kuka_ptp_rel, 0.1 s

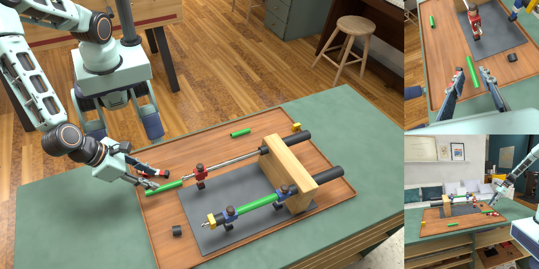R joints 43 48 36 102 15 42 70, 536 26 888, 9 58 -81, 99 -13 1, 43. Torso joints 353. Base. Camera 1017 3 1592, -61 25 -75, 39 92 -2

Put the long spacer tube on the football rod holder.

PTP_REL {A1 -0.21, A2 1.54, A3 -0.17, A4 -1.43, A5 -0.57, A6 1.16, A7 -0.99}
